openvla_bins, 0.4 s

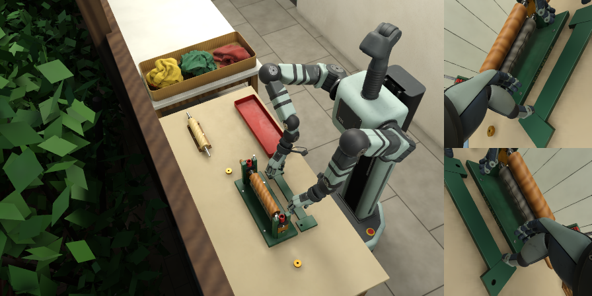R 252 113 1681, 10 62 78, -75 56 -35, 46, tips 13 10 104, 18 69 106, 3 69 106, -10 69 103. L 326 253 1568, 8 62 78, 100 -10 -3, 46, tips 13 -10 105, 18 -69 106, 3 -68 105, -11 -69 102. Base. Camera 1487, -9 -62 -78

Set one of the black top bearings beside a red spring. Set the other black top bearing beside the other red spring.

109 105 101 120 92 79 145 128 128 128 128 128 128 128 128 128 128 128 128 115 117 94 132 165 174 145 128 128 128 128 128 128 128 128 128 128 128 128 128 128 128
